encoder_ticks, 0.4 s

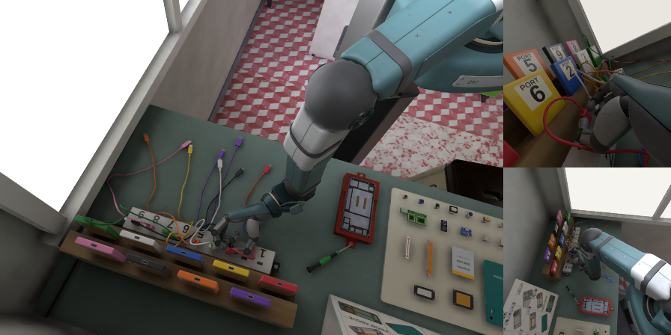R joints 67 101 89 -89 74, 304 -474 850, 83 -46 -32, -45 -89 10, 7, tips 17 31 107, 18 63 107, 6 44 72. Torso joints 863. Base. Camera 452 -503 1599, -43 15 -89, 18 98 7
2806,3192,3066,1039,2890,7,17,31,107,18,63,107,6,44,72,863,0,0,2048

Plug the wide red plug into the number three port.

2803,3139,3129,1072,2940,9,17,30,107,18,63,108,6,44,74,863,0,0,2048
